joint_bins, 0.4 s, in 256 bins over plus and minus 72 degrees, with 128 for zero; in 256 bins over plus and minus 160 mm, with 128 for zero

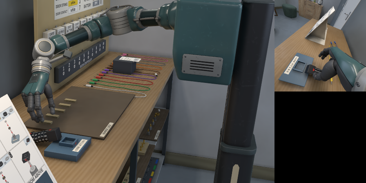R joints 79 30 -100 78 125 -54 -47, 513 15 116, -30 6 -95, 13 99 2, 61, tips 15 10 125, 24 86 126, 6 85 125, -10 40 66, -21 39 59. Torso joints 755. Base. Camera 16 1088 605, 17 -93 -32, -98 -20 6

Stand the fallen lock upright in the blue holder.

122 118 133 103 131 116 112 153 128 128 128 128 130 127 128 127 128 128 129 128 128 128 128 128 128 128 128
